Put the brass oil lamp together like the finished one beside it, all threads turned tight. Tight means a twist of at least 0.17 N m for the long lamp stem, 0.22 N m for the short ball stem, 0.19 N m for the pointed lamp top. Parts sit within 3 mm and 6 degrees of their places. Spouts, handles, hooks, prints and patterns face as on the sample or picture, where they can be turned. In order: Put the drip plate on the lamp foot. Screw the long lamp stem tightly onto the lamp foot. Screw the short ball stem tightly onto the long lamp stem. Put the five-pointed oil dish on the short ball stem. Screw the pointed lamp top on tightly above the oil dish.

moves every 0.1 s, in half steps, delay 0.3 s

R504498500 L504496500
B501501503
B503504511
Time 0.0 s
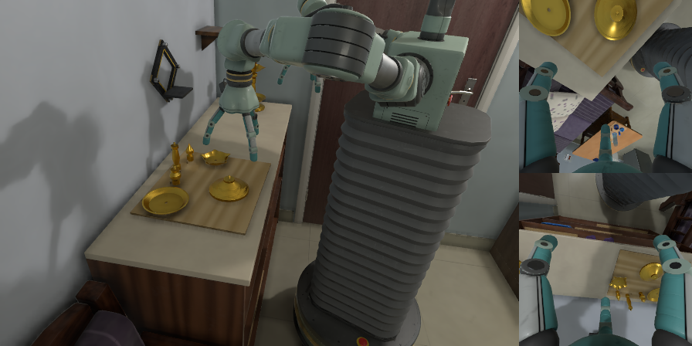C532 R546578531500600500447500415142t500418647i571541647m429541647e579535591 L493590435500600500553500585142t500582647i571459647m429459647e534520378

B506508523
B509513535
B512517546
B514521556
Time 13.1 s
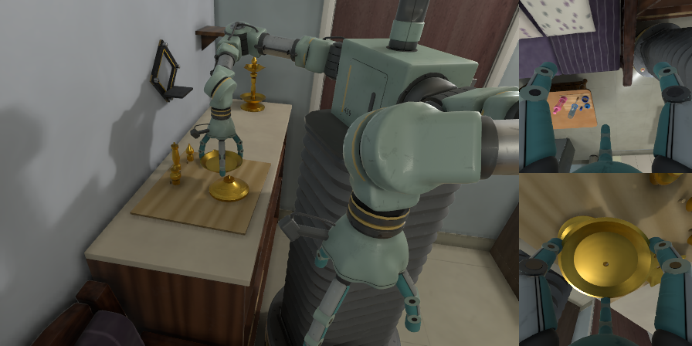C532 R478628476500600500489500599129t500427648i564536648m439535649e490547543 L535590317500600500474500597142t500582647i571459647m429459647e604520307

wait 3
R505494503
Rt501528502m532481501
Rt501528502
R502494501t501528502
Rt501529503m532481501
Rt501529503
Rt501529503
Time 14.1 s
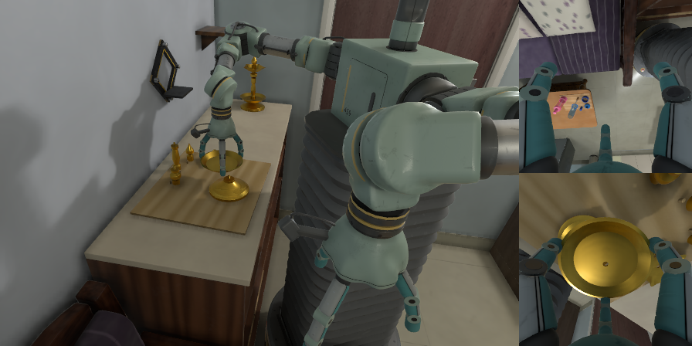C532 R479628476500600500489500599129t500426648i564536648m439535649e490547543 L535590317500600500474500597142t500582647i571459647m429459647e604520307

R507498496t501529503
R516502483t502529503
R527506470t502529503
R538510455t502529503
R538512455t502529503i462475501m531481501
R532516465t502529503
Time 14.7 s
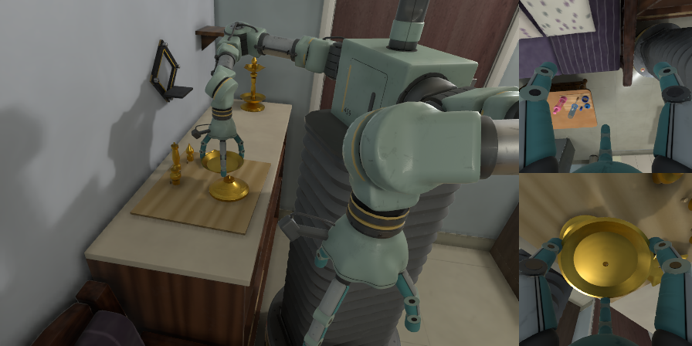C532 R480628475500600500489500599129t500426648i564536648m439535649e490547542 L535590317500600500474500597142t500582647i571459647m429459647e604520307

R520516480t502529503
R511512493t502529503
R504510499t502529503m531482501
R502508501t502529503
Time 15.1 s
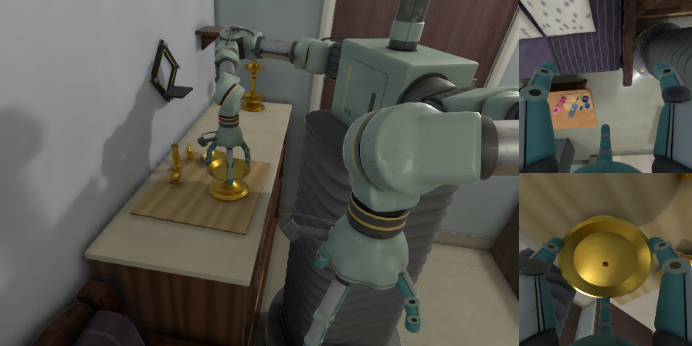C532 R485631468500600500489500599129t500426648i564536648m439534649e486550536 L535591317500600500474500597142t500582647i571459647m429459647e604520307

R500506502t502529503i462474501
Rt502529502
Rt502530503
Rt502530503m530482502
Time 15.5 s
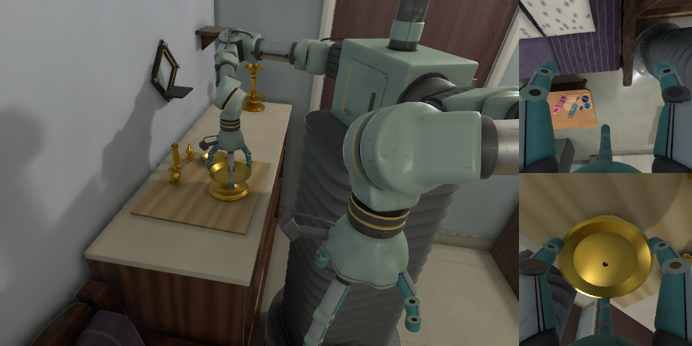C532 R486633467500600500489500599129t500426648i564536648m439534649e486551534 L535590317500600500474500597142t500582647i571459647m429459647e604520307

Rt502530503
Rt502530503
Rt502530503
R501500506t502530503i461474501
R500498506t502530503m529482502
R499498504t502529503
R498498500t502529503
R500498498t502529503
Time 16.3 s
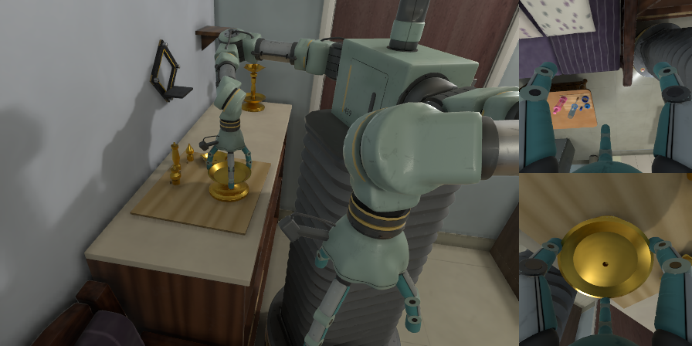C532 R486633467500600500489500599129t500426648i564536648m439534649e486551534 L535591317500600500474500597142t500582647i571459647m429459647e604520307

R503498497t502530503
R506496499t502530503
R508496498t502530503i462474501m529483502
R508496500t502530502
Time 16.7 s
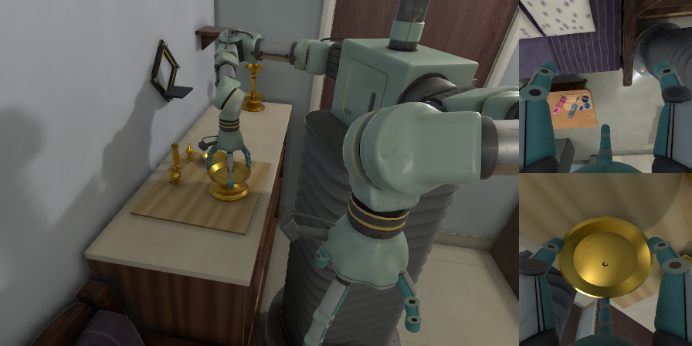C532 R485633467500600500489500599129t500426648i564536648m439534649e485551534 L535590317500600500474500597142t500582647i571459647m429459647e604520307

R511494501t502530502
R509494504t502530502i462474501
Rt502530502m528482501
R508496506t502529503m527482502
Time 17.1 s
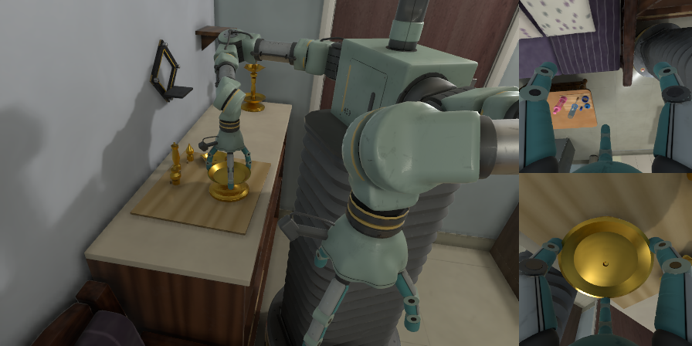C532 R485634467500600500489500599129t500426648i564536648m439535649e485552534 L535590317500600500474500597142t500582647i571459647m429459647e604520307

R506496507t502529503
R504496507t502529503
R501496506t502530503
R501496504t502530503i461474501
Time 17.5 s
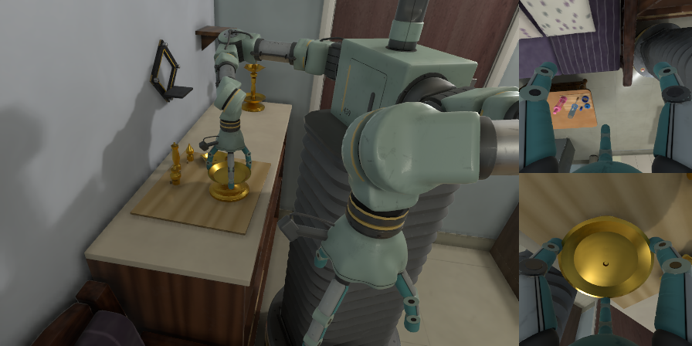C532 R485633467499600500489500599129t500426648i565536648m439535649e486552534 L535591317500600500474500597142t500582647i571459647m429459647e604520307

R500496502t502530503i460474501
Rt502530503m527483502
R504498499t502530503i461474501
Rt502530503i462474501
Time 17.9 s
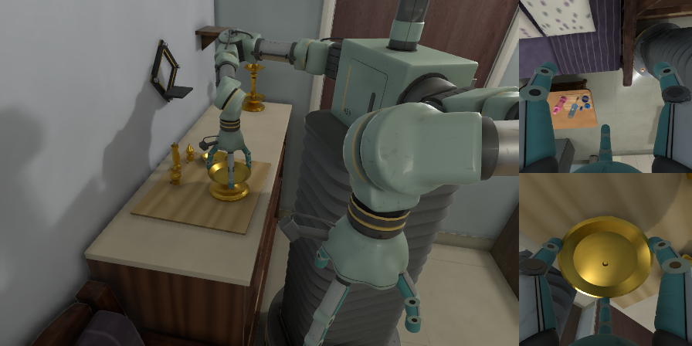C532 R485633468500600500489500599129t500426648i564535648m439534649e486552535 L535591317500600500474500597142t500582647i571459647m429459647e604520307

R504500499t502530503m527484502
Rt502530503
Rt502531503
Rt502531503m526483502
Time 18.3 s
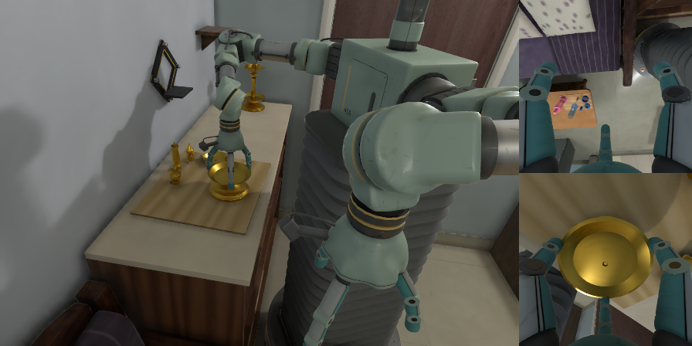C532 R485634467500600500489500599129t500426648i564535648m439534649e486552534 L535590317500600500474500597142t500582647i571459647m429459647e604520307

Rt502531503
Rt502531503
Rt502531503m526484502
R502500501t502531503
R502510501t502531503
R502516501t502515503i481487504m513492503
Rt500499500i500500501m501500500
Rt500499500i501500500m499501500
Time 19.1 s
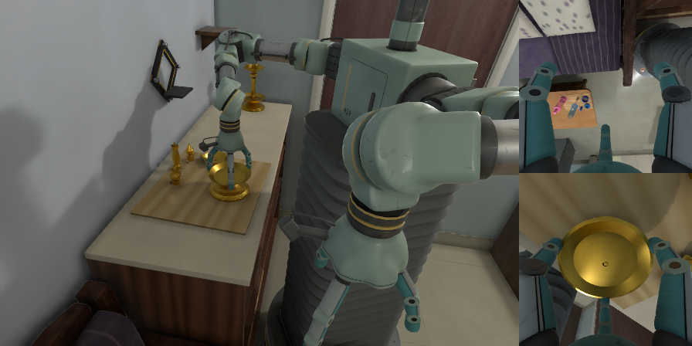C532 R485634467500600500489500599129t500426648i564536648m438534649e485552534 L535590317500600500474500597142t500582647i571459647m429459647e604520307

Rt500498500i501501500m498501500
Rt500497500i501500501m497501501
Rt500494499i502501500m496502500
Ri502502500m496503499
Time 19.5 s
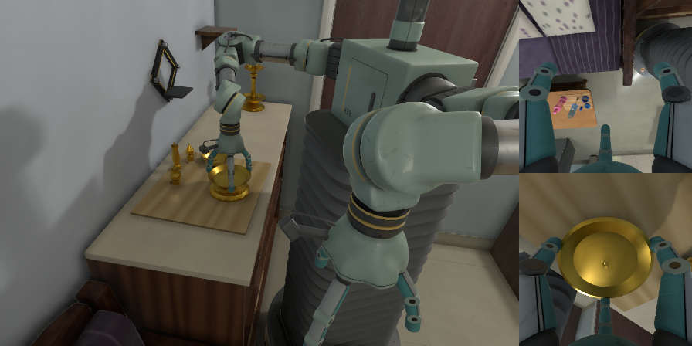C532 R486636467500600500489500599134t500424648i567537648m437536648e485553534 L535590317500600500474500597142t500582647i571459647m429459647e604520307

Rt500498499i502502499m496503498
Ri502502499
Rm498502499
hold
hold
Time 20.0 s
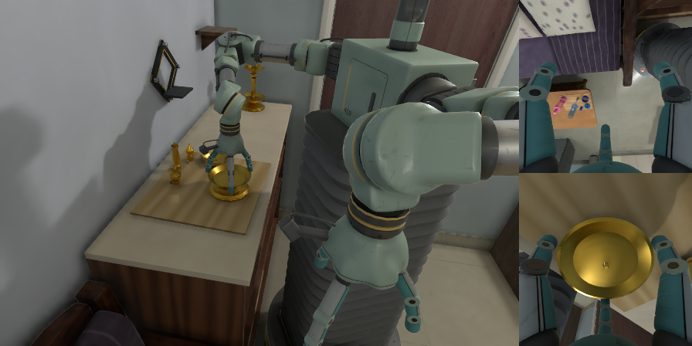C532 R486636467500600500489500599142t500418647i569540648m432539648e485554534 L535591317500600500474500597142t500582647i571459647m429459647e604520307

R500492502500494500500m499500500
R500484502500488500500t500501500i499500500m501500500
R501470504500478500500t500506502i494497503m507496503
R496460507500470500500t500504500i498499500m503499500
R474452521500462500500t500503500i498499499m502498499
R445448537500456500500t500502499m500500498
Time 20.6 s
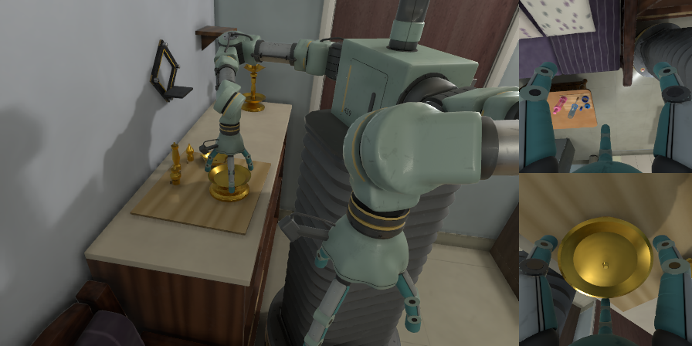C532 R485636467500600500487500599142t500419647i570540647m429541647e485553534 L535590317500600500474500597142t500582647i571459647m429459647e604520307

R419450554500454500500t500503500i499499499m502499499
R401452565500454500500t500503499i497498499m503498499
R392454571500452500500t500503500i497498500m504498500
R388454572500452500500t500503500i496498500m504498500
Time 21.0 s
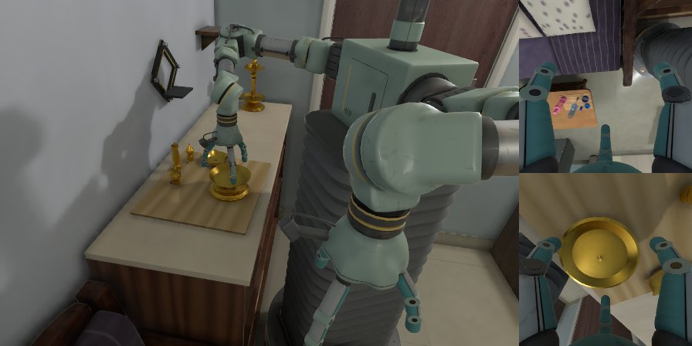C532 R482629469500600500468500595137t500424647i566538647m434538647e487547536 L535591317500600500474500597142t500582647i571459647m429459647e604520307

R388456572500452500500t500503500i496498500m504498500
R390456570500452500500i496498500m504497500
R390456570500452500500t500502500i496498500m504498500
R394458569500454502500t500503500i496498500m504497500
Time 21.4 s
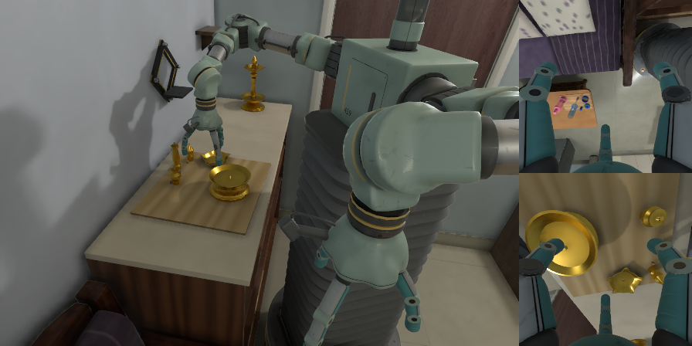C532 R465621480500600500444500583129t500428647i563536647m438536647e490540542 L535590317500600500474500597142t500582647i571459647m429459647e604520307

R408470561500458502500t500503500i496498500m504498500
R428488549500466502500t500507500i496498500m504497500
R457510532t500503500i496498500m504498500
R479526516500490500500t500503500i497498500
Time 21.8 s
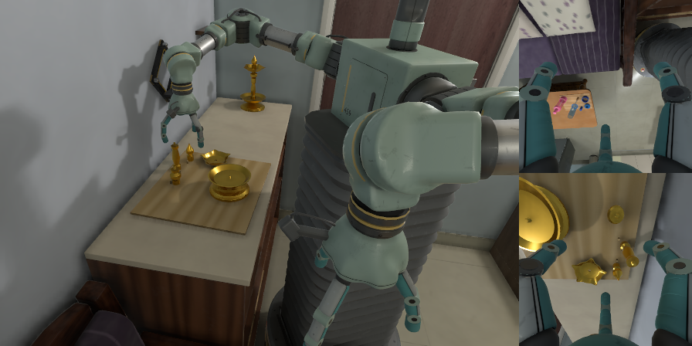C532 R446614491501600500424501565119t500431647i558534647m443533647e491537543 L535590317500600500474500597142t500582647i571459647m429459647e604520307

R495524505t500502500
R500514502t500503500
Rt500503500i494496500m506496500
Rt500509500i486492500m515491500
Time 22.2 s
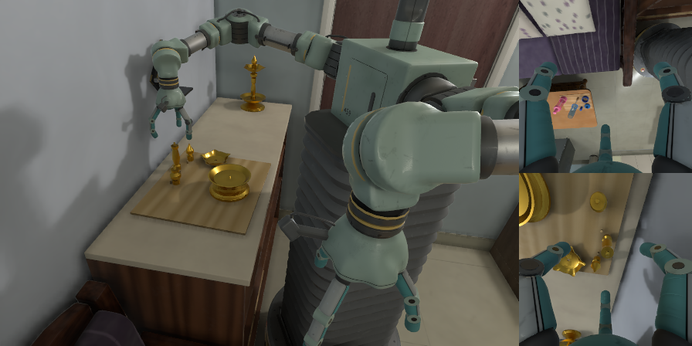C532 R437615498501600500415501553109t500436647i554531647m447530646e490537541 L535590317500600500474500597142t500582647i571459647m429459647e604520307

Rt500506500i495497500m506497500
Rt500509500i492495500m508495500
Rt500507500i490494500m510494500
Rt500507500
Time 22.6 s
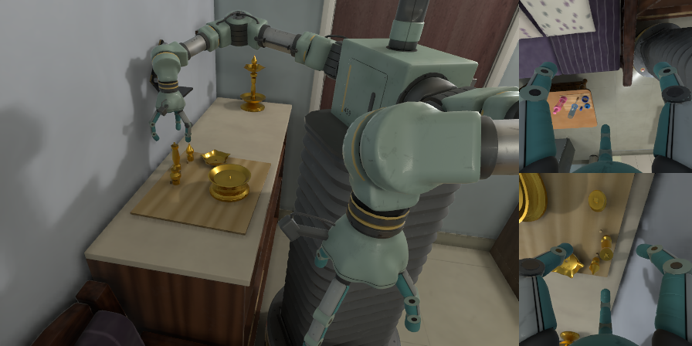C532 R436617498501600500415501553095t500441647i547527647m454527647e490539540 L535590317500600500474500597142t500582647i571459647m429459647e604520307

Rt500508500i491495500m504498500
Rt500512500i495497500m504498500
Rt500504500i495497499m506497499
Rt500513497i482490494m520489494
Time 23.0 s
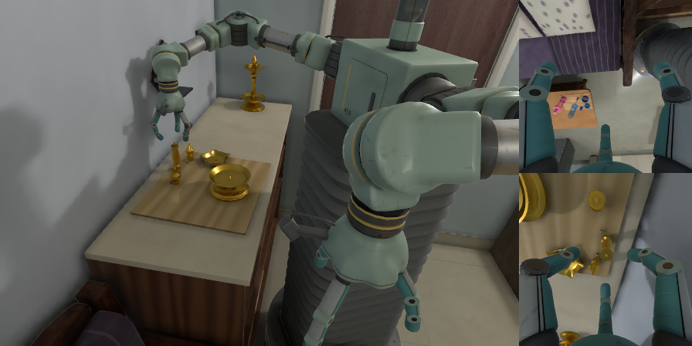C532 R436617498500600500415500553072t500451647i537521647m465520647e490539540 L535590317500600500474500597142t500582647i571459647m429459647e604520307

Rt500502500i498499500m501499500
Rt500511497i491495497m509495497
Rt500499501i508505502m491505502
Rm493504502
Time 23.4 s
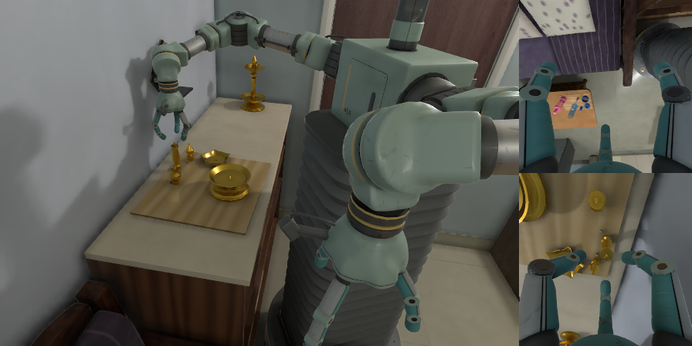C532 R436617498500600500415500553044t500465646i524514644m477514644e490539540 L535590317500600500474500597142t500582647i571459647m429459647e604520307

hold
hold
hold
R502514500t500504500i497498500m504498500
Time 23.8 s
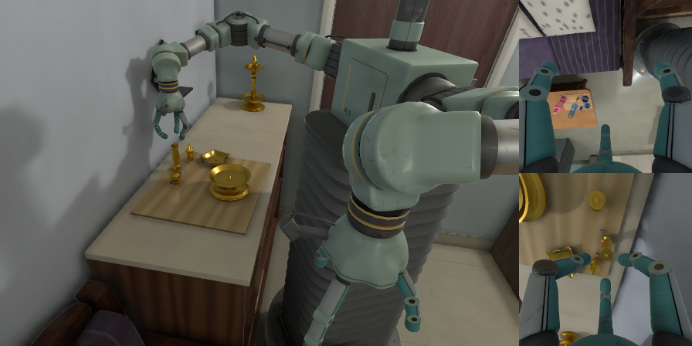C532 R436617498500600500415500553052t500465646i529517646m471517646e490539540 L535590317500600500474500597142t500582647i571459647m429459647e604520307

R502532500
R501560498t500504500m504497500
R501578498m502498499
R501584498t500507498i492495498m509495497
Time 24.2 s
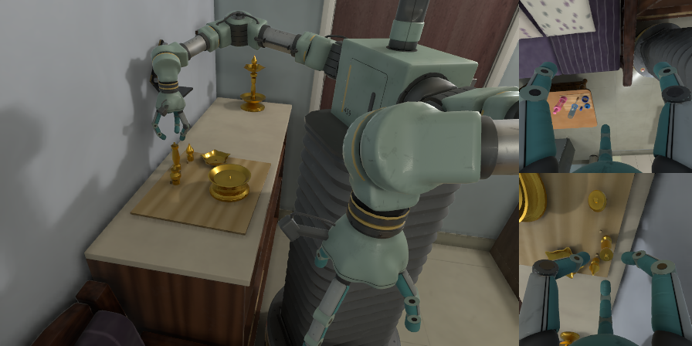C532 R436619498500600500415500553050t500468646i528517646m472517647e489540540 L535590317500600500474500597142t500582647i571459647m429459647e604520307

R502578500t500504500i497498500m504498500
R502562501t500503501i497498501
R502546501t500500501i499500501m500500501
R502526501t500507497i490494496m510494496
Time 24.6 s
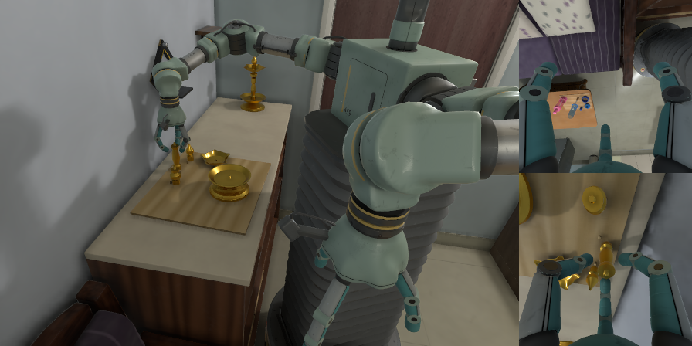C532 R436630497501600500415501553039t500472645i524514645m477513645e488545539 L535590317500600500474500597142t500582647i571459647m429459647e604520307

Rt500502499i498499499m502499499
Rt500507498i493496497m507496497
Rt500500502i504502502m496502502
Rt500507501
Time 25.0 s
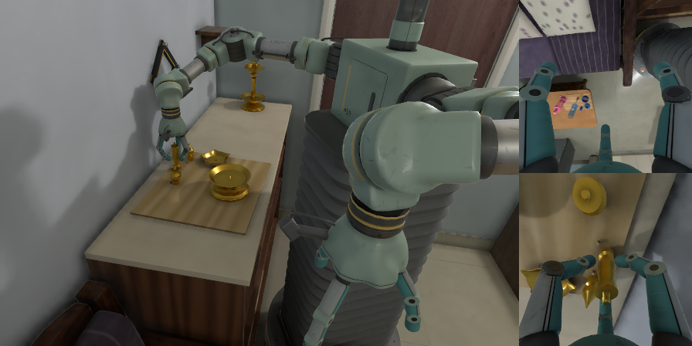C532 R436638497501600500415501553028t500477645i519511644m482510644e487551538 L535590317500600500474500597142t500582647i571459647m429459647e604520307

Rt500499500i499499500m501500500
Rt500507496i487493495m512493495
Rt500512493i480489490m520489490
Ri482490491
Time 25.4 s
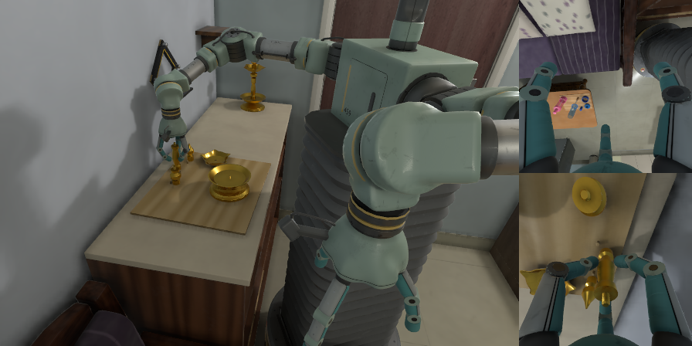C532 R436638497500600500415500553029t500481646i521512646m480511646e487551537 L535590317500600500474500597142t500582647i571459647m429459647e604520307

Ri484491492
hold
hold
R502480501t500512495
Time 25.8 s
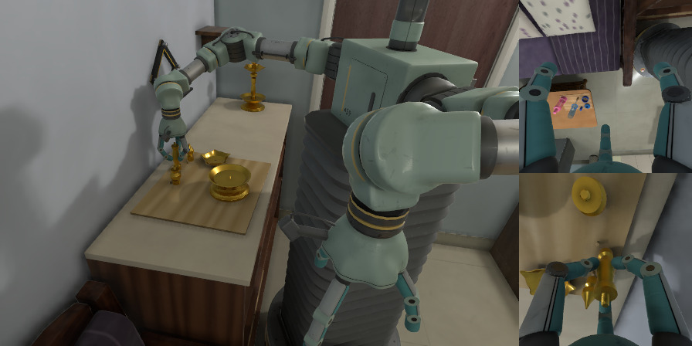C532 R436638497501600500415500553021t500481644i516509644m484509644e487551537 L535590317500600500474500597142t500582647i571459647m429459647e604520307

R504462501500498500500
R520438491500490500500
R540420477500478502500
R565412463500466500500
R581412452500456500500
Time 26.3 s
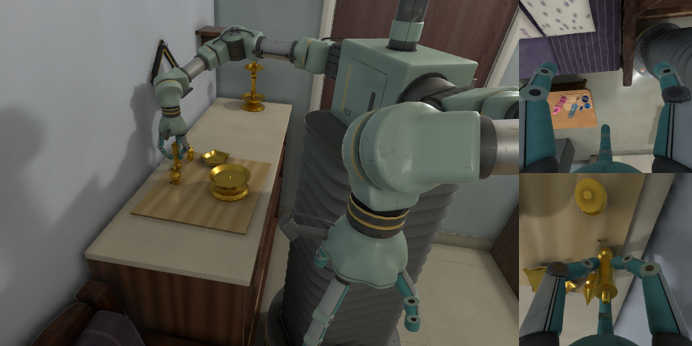C532 R436636497501600500415501553020t500482645i516508645m484509644e487550538 L535590317500600500474500597142t500582647i571459647m429459647e604520307

R589416446500452500500
R591420446500450500500
R591422446500450500500t500510495i485494492m516490491
R593426445500450498500
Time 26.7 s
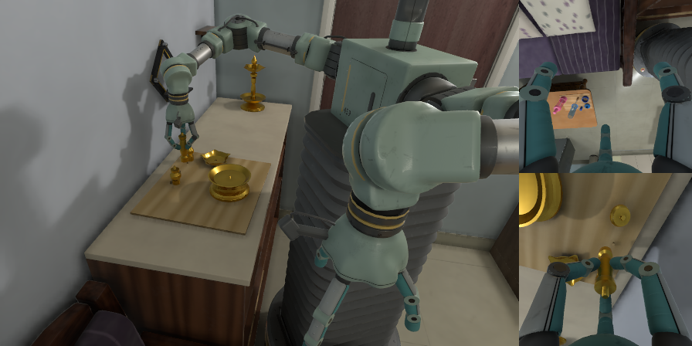C532 R446622491500600500406500535019t500483644i515507644m485509644e490541541 L535590317500600500474500597142t500582647i571459647m429459647e604520307

R593442445500450498500
R595462445500450498500
R597494444500450498500
R597520442500450498500
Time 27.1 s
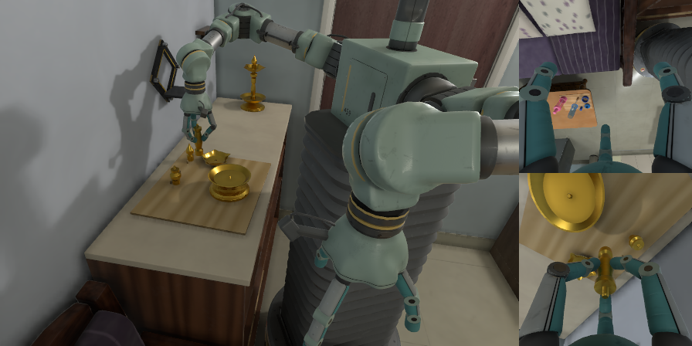C532 R461610482500600500400500508019t500483644i515507644m484509645e492533543 L535590317500600500474500597142t500582647i571459647m429459647e604520307

R589540446500452500500
R579548453498458500500
R556548469498472500500e478522462
R533544485500482498500i485495492m515489491e483522473
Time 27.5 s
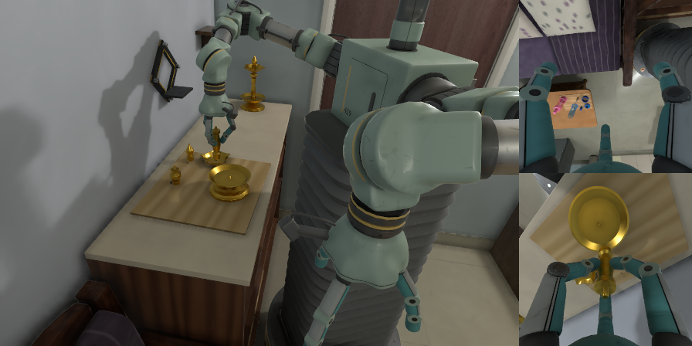C532 R476610472500600500402500479019t500483644i515507644m484509645e491530539 L535590317500600500474500597142t500582647i571459647m429459647e604520307

R514530497500470498500e490514486
R504514501500450498500e495500489
R502502501498430500500
R502496501498426500500
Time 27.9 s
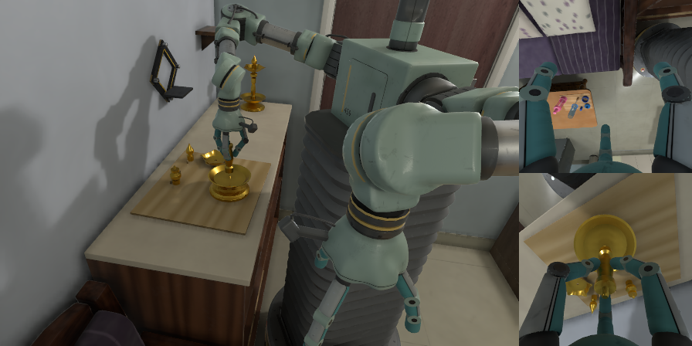C532 R485618467500600500407500463019t500483644i515508644m484508645e487533533 L535591317500600500474500597142t500582647i571459647m429459647e604520307

R502496501498446500500
R503496503500470500500
hold
hold
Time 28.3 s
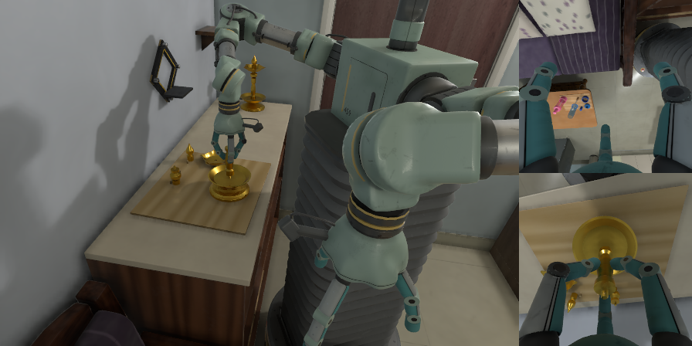C532 R485620467500600500427500432019t500483644i514508644m484508645e487533531 L535590317500600500474500597142t500582647i571459647m429459647e604520307

hold
Rm517490490
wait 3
R502502501
R502508501
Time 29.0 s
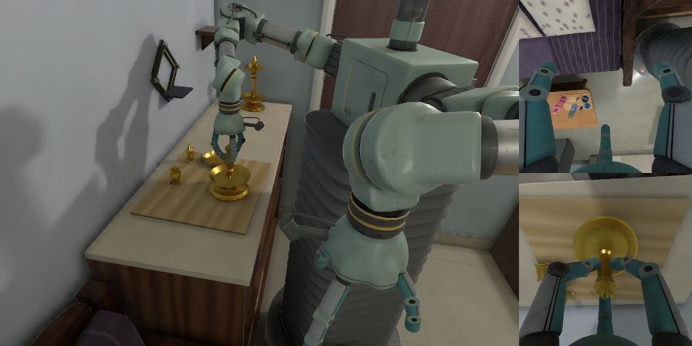C532 R485620467500600500432500426019t500483644i514508644m484508645e487532531 L535591317500600500474500597142t500582647i571459647m429459647e604520307

R504514501
R502514501
R502512501
R503510503
R503512503
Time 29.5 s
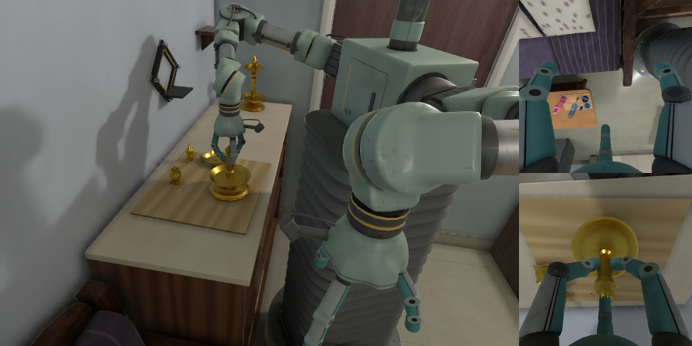C532 R485622467500600500432500426019t500483644i514508644m484508645e486533531 L535590317500600500474500597142t500582647i571459647m429459647e604520307

R501516506
R501518506
R501520506t499509496i487494493
Rt500510496i486492493m516492492
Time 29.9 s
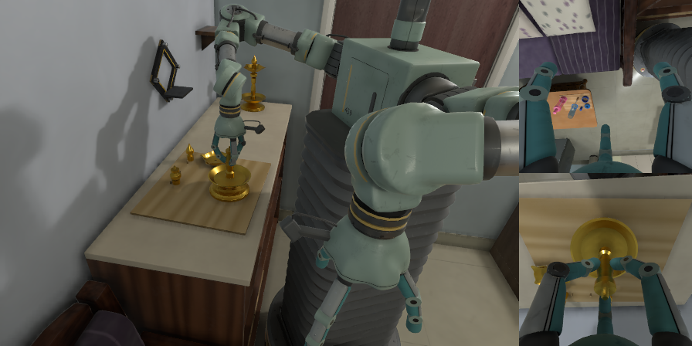C532 R486622466500600500433500426018t500483644i514508644m484508644e486534530 L535590317500600500474500597142t500582647i571459647m429459647e604520307

hold
hold
R500508508
R499500511
R496498509
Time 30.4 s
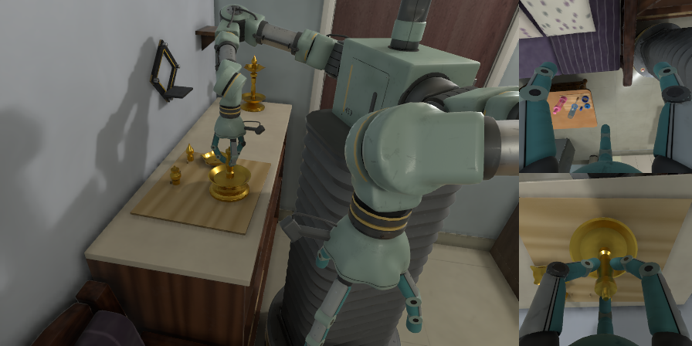C532 R486622466499600500433499426018t500483644i515508644m484508644e486534530 L535590317500600500474500597142t500582647i571459647m429459647e604520307

R499500504
hold
R504502499
R506502499
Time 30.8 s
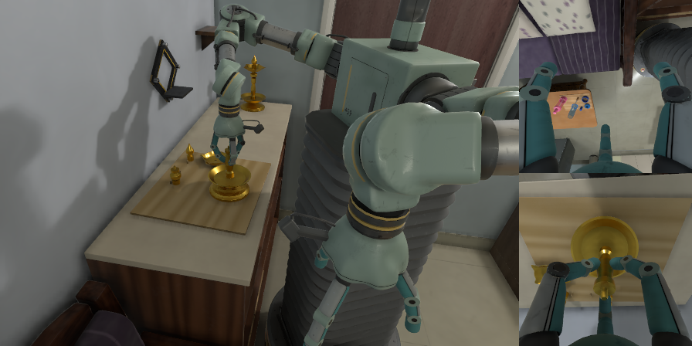C532 R485622467500600500432500426019t500483644i514507644m484508644e486534531 L535591317500600500474500597142t500582647i571459647m429459647e604520307

R506502500
R507502502
R507502504
R506502507
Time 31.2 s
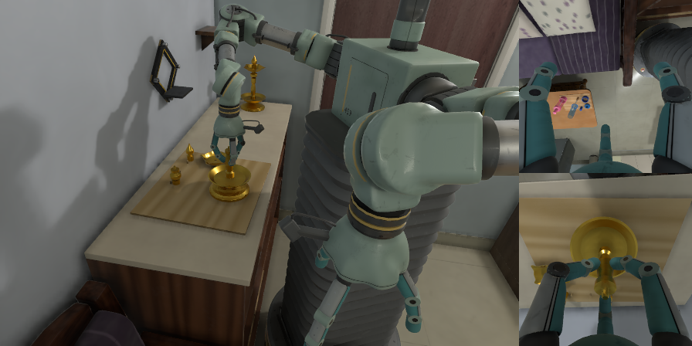C532 R485622466500600500432500426019t500483644i515507644m484508644e486534530 L535591317500600500474500597142t500582647i571459647m429459647e604520307

R504502509
R502502510
R502502510
R500502508
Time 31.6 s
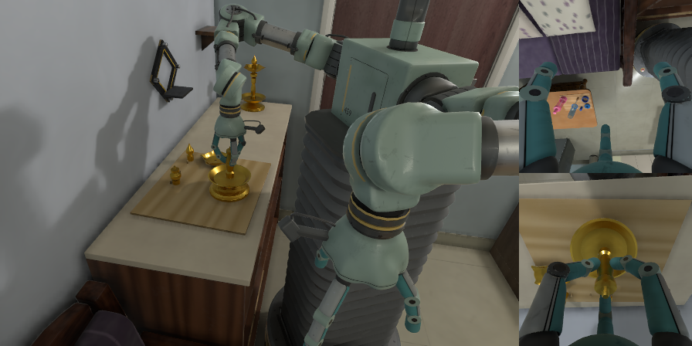C532 R486622466500600500432500426019t500483644i515507644m484509644e486534530 L535591317500600500474500597142t500582647i571459647m429459647e604520307

R498502509
R497502505
hold
R500502502
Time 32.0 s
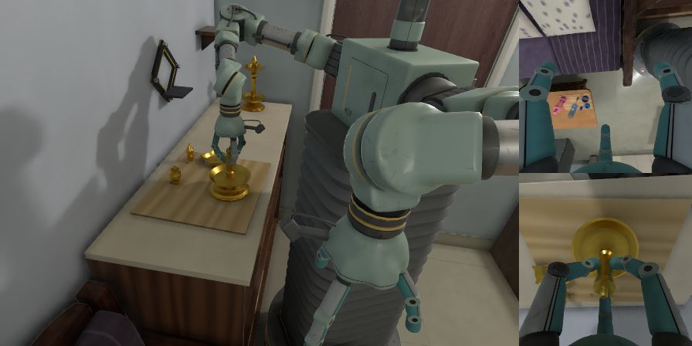C532 R486622467500600500433500426019t500483645i515507644m484509644e486534531 L535590317500600500474500597142t500582647i571459647m429459647e604520307

R504500499
R506506499t500510495i485494491m516490491
R506514500
R504516501
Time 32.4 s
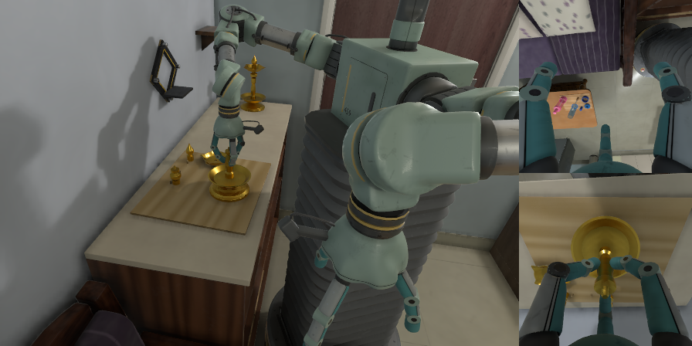C532 R485623467500600500432500426019t500483645i515507645m484509645e486534531 L535591317500600500474500597142t500582647i571459647m429459647e604520307

hold
Ri487494493
hold
hold
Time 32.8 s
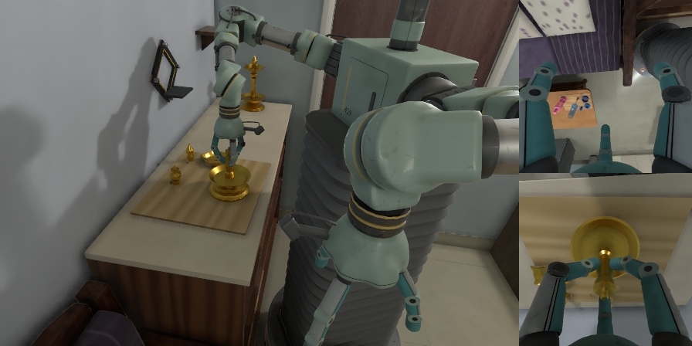C532 R485623467500600500432500426018t500483644i514507643m483508644e486534531 L535590317500600500474500597142t500582647i571459647m429459647e604520307

R501506504
R499500504
R497498505
R496498501i486493492m517492491
R498500499
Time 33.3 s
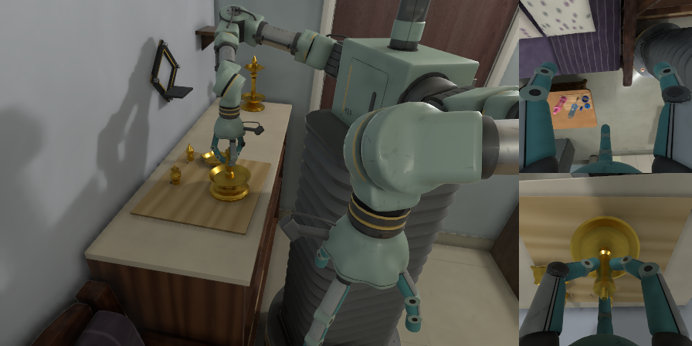C532 R485623467500600500432500426018t500482644i514507644m484508644e486534530 L535590317500600500474500597142t500582647i571459647m429459647e604520307

R500500498
R501500496m515492492
R503500495
R505500495
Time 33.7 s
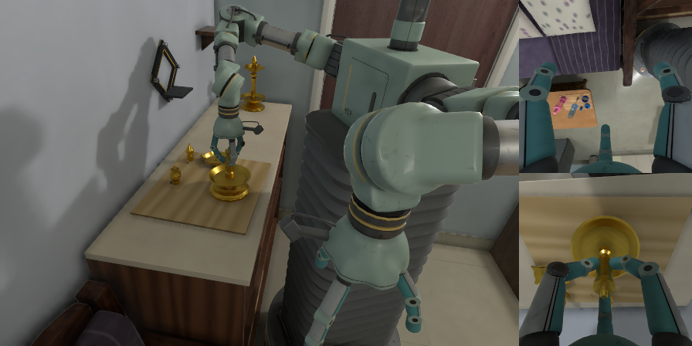C532 R485623467501600500432501426019t500482645i514506644m484508644e486534530 L535590317500600500474500597142t500582647i571459647m429459647e604520307

R507500494
R507500496
R510500498
hold
